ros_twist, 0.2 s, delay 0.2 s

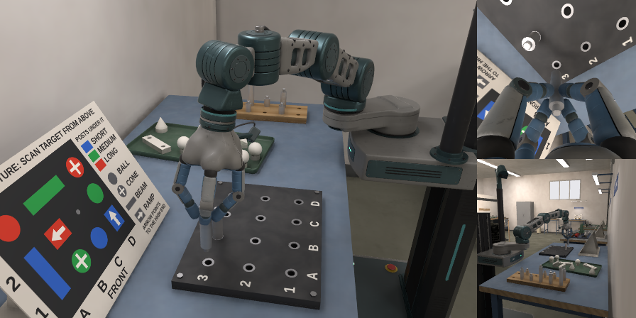R 466 591 141, 12 16 -98, -19 97 14, 17, tips 0 -18 157, 18 0 158, 0 18 157, -18 0 157. Base. Camera 296 1174 571, 16 -87 -47, -98 -18 0

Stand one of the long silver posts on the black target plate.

twist: {linear: {x: 0.001, y: -0.002, z: -0.006}, angular: {x: 0.00, y: 0.00, z: 0.00}}
gripper: {position: 0.002}
thumb: {thumb_x: 0.000, thumb_y: 0.000, thumb_z: 0.000}
index: {index_x: 0.000, index_y: 0.000, index_z: 0.000}
middle: {middle_x: 0.000, middle_y: 0.000, middle_z: 0.000}
ring: {ring_x: 0.000, ring_y: 0.000, ring_z: 0.000}
cmd_vel: {linear: {x: 0.000, y: 0.000}, angular: {z: 0.00}}
